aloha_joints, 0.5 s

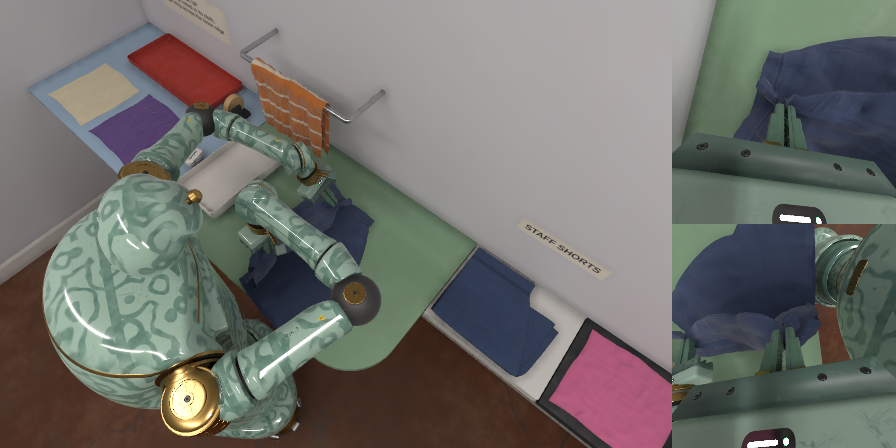R joints 104 -2 -87 112 131 -107 37, 280 79 229, -2 3 -100, -93 -37 1, 7. L joints 71 57 -78 112 82 -69 12, 518 215 101, 39 -28 -88, -85 -47 -23, 3. Torso joints 317. Base. Camera 243 -416 1129, 21 46 -86, 91 -42 -1
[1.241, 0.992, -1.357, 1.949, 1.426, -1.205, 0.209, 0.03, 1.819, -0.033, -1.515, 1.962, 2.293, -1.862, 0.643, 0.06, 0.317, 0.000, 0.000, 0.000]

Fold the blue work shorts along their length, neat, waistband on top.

[1.287, 0.882, -1.376, 1.858, 1.525, -1.301, 0.298, 0.05, 1.792, 0.069, -1.586, 2.073, 2.248, -1.865, 0.635, 0.04, 0.317, 0.000, 0.000, 0.000]
